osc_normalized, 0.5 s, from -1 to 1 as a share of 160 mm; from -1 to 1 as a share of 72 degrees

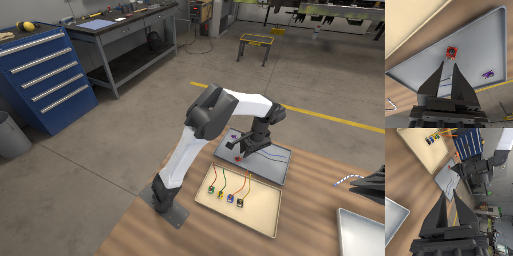R 382 -166 172, -5 91 -41, 21 41 89, 19. L 411 164 37, 4 -2 -100, 55 83 0, 24. Camera -95 50 649, 57 43 -70, 61 -80 0

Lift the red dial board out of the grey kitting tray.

[0.000, 0.000, 0.000, 0.000, 0.000, 0.000, 0.49, -0.006, 0.000, -0.091, -0.002, 0.000, -0.001, 0.37]
